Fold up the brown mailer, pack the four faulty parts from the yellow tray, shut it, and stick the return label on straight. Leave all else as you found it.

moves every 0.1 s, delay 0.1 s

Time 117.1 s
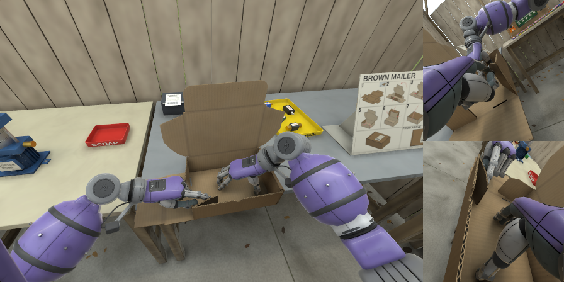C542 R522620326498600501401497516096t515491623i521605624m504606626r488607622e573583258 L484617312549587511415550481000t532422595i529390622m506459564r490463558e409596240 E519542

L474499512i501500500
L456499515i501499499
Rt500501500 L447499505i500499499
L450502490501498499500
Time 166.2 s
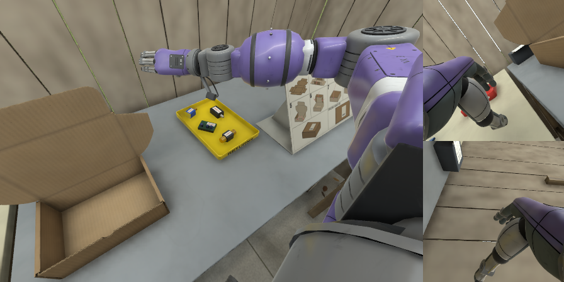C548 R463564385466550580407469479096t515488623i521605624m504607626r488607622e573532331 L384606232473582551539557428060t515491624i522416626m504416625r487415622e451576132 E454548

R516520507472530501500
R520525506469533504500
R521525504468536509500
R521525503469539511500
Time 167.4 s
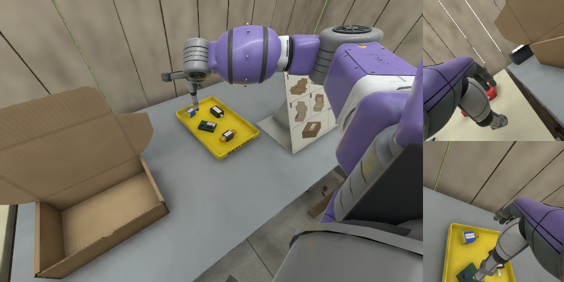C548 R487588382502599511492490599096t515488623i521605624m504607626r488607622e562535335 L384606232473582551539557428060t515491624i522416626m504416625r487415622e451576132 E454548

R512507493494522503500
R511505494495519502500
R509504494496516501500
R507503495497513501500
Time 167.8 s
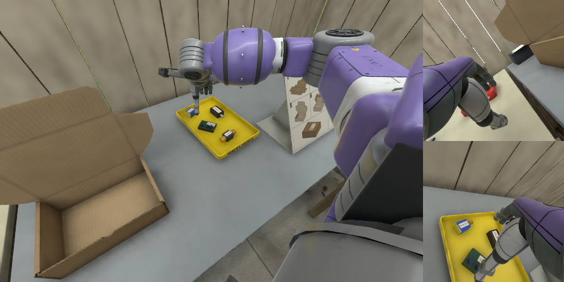C548 R491590379500600503521498598096t515488623i521605624m504607626r488607622e560536336 L384606232473582551539557428060t515491624i522416626m504416625r487415622e451576132 E454548

R506503496498511500500
R505502497498508500500
R503501498499504500500
R501500499500502500500
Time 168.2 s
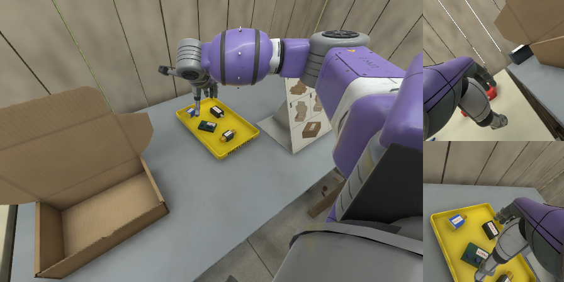C548 R493591377500600500533500595096t515488623i521605624m504607626r488607622e559536336 L384606232473582551539557428060t515491624i522416626m504416625r487415622e451576132 E454548

R500500500
hold
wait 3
R501500500
R502500499
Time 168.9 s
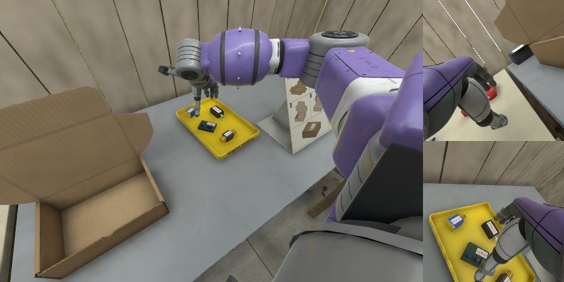C548 R494591377500600500533500594096t515488623i521605624m504607626r488607622e559536336 L384606232473582551539557428060t515491624i522416626m504416625r487415622e451576132 E454548

R502500499
hold
hold
R500506500500498500500t500505501i500496501m500496499r500496500
R500511500500497500500t500511501i500491501m500490500r500490500
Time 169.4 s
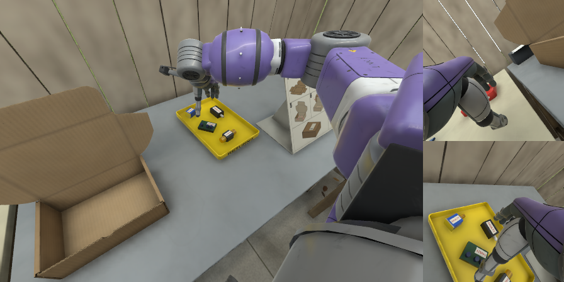C548 R494591377500600500533500594096t515488623i521605624m504607626r488607622e560536336 L384606232473582551539557428060t515491624i522416626m504416625r487415622e451576132 E454548

R500515499500496500500t500514501i500488501m500488500r500489500
R500514499500496500500i500489500m500488500r500489500
R500514500500496500500i500496500m499495500r500496500
R500514500500496500500i500497500m499496500r500496500
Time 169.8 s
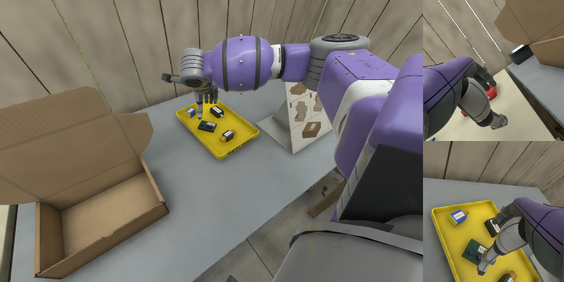C548 R494597377500600500528500596073t515503627i521591626m505592625r488593622e561538335 L384606232473582551539557428060t515491624i522416626m504416625r487415622e451576132 E454548

R500514500500496500500t499496499i500499500m500499500r500497500e500499500
R499513500500496500500t500499500i500495500m500496500e500499500
R499515500500496500500t500501500i500499500m500499500
R500518500500497500500t500503500
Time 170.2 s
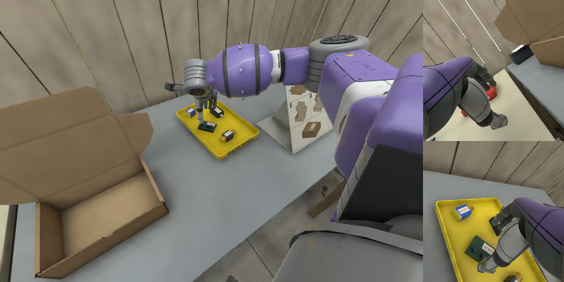C548 R494603377500600500522500598072t515502625i521588626m504589625r488590622e561539335 L384606232473582551539557428060t515491624i522416626m504416625r487415622e451576132 E454548

R500523500500498500500t500507500i500498500m500499500
R500528500t500511500i500495500m500497500
R500525499t500510500i500494500
R500518500t500495499i500503500m500501500
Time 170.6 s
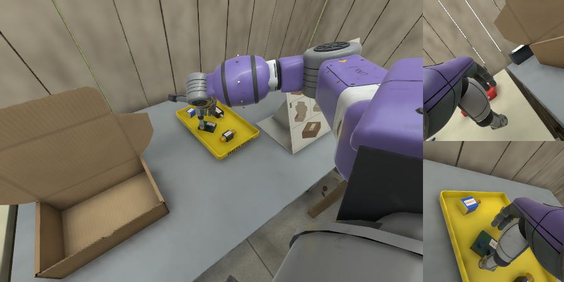C548 R494613377500600500519500598060t515511625i521585626m504588625r488590622e559543335 L384606232473582551539557428060t515491624i522416626m504416625r487415622e451576132 E454548

R500509500
hold
Rm500502500
hold
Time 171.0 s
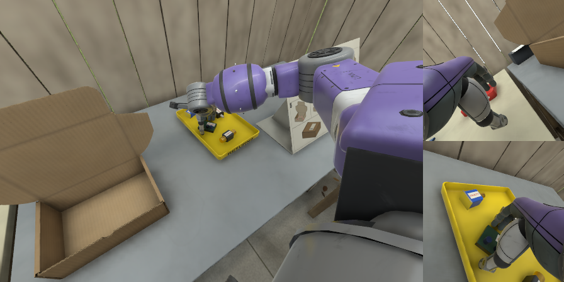C548 R494616377500600500519500598070t515504624i521589626m504589625r488590622e559544335 L384606232473582551539557428060t515491624i522416626m504416625r487415622e451576132 E454548

Rt500504500i500498500m500497500r500498500
Rt500506500i500496500m500495500r500496500
Rt500506500r500496500
Rt500506500i500496500m500495500r500496500
Rt500505500i500496500m500495500r500496500
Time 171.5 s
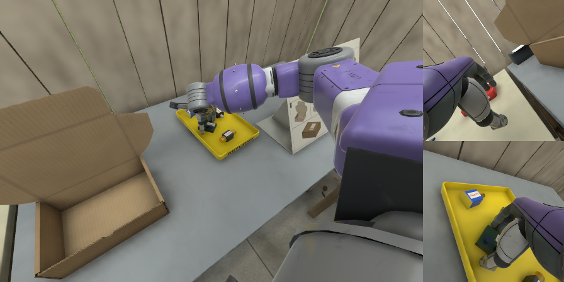C548 R494616377500600500519500598059t515510624i521585626m504584625r488586622e559544335 L384606232473582551539557428060t515491624i522416626m504416625r487415622e451576132 E454548

Rt500504500i500496500m500495500r500495500
Rt500504500i500495500m500495500r500495500
Rt500504500i500495500m500495500r500495500
Rt500504500i500495500m500495500r500495500
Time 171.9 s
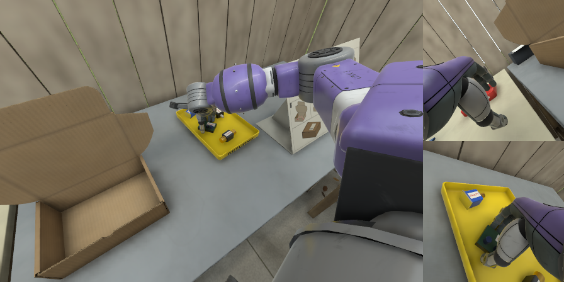C548 R494616377500600500519500598048t515516624i521579626m504578625r488580622e559544335 L384606232473582551539557428060t515491624i522416626m504416625r487415622e451576132 E454548

Rt500503500i500495500m500495500r500495500
Rt500504500i500494500m500495500r500495500
Rt499500500i500499500m500499500r500494500
Rt500511499i500495499m500498499
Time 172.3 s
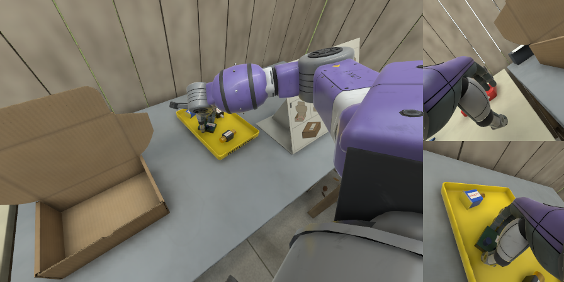C548 R494616377500600500519500598043t515516624i521576626m504574626r488573622e559544335 L384606232473582551539557428060t515491624i522416626m504416625r487415622e451576132 E454548

Rt501522495i499489497m500495498
R500500500t503530493i499485497m500493498r500495499
R500495500t502528493
R500489500t502528493i500483497m501491498r500494498
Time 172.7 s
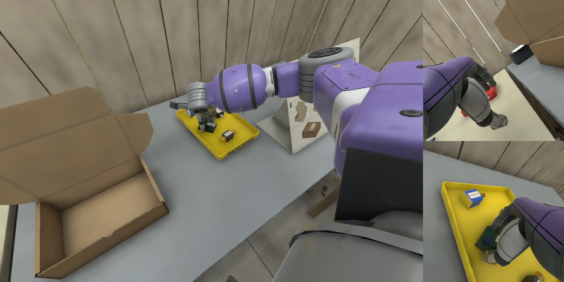C548 R494616376500600500519500598040t516519624i520576625m504574625r488572622e559543335 L384606232473582551539557428060t515491624i522416626m504416625r487415622e451576132 E454548

R500481500t501528492i500482496
R500476500
R500471500i500483496r500496499
R500471500
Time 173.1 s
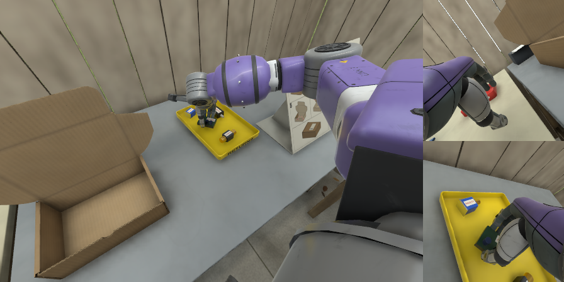C548 R494607376500600500519500598040t516519624i521575625m504573625r488571621e561540335 L384606232473582551539557428060t515491624i522416626m504416625r487415622e451576132 E454548

R499480500
hold
R500499500
hold
